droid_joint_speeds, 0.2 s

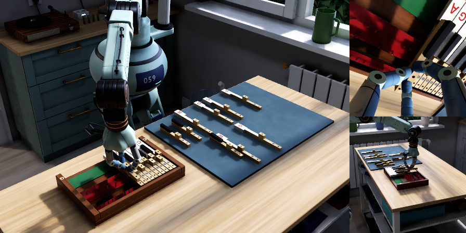R joints 41 72 35 5 76 -132, 504 -441 93, -7 9 -99, 1 100 9, 10, tips 0 -2 144, 16 8 146, -18 8 146. Torso joints 307. Base. Camera 1322 -957 837, -64 56 -52, 66 75 -1

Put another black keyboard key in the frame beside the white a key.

[0.00, 0.05, -0.09, 0.00, 0.06, 0.00, 1.00, 0.000, 0.000, 0.000, 0.000, 0.000, 0.000, 0.000, 0.000, 0.000, 0.000, 0.000, 0.000, 0.00]
